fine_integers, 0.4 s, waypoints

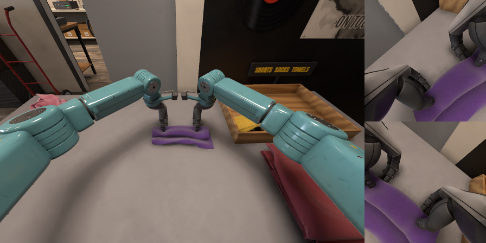R 625 -62 842, -41 10 -91, 91 0 -41, 20, tips 15 28 124, 21 64 125, 4 63 125. L 624 79 843, -41 -10 -91, -91 0 41, 20, tips 15 -29 124, 21 -64 125, 4 -64 125. Base. Head 0 43. Camera 186 0 1282, 73 0 -68, 0 -100 0
62543,-6158,84233,-19722,-19296,3241,1992,1550,2846,12447,2144,6369,12523,422,6308,12538,62443,7906,84290,19729,-19230,-3201,1994,1533,-2892,12429,2100,-6378,12528,388,-6394,12508,0,0,0,2,7489

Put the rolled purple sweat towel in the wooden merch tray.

62161,-6143,84093,-19304,-18822,3929,0,1557,3554,12466,2147,5648,12534,423,5523,12547,62061,7955,84168,19327,-18762,-3882,687,1550,-3541,12449,2101,-5638,12534,386,-5638,12523,0,2,0,2,7489
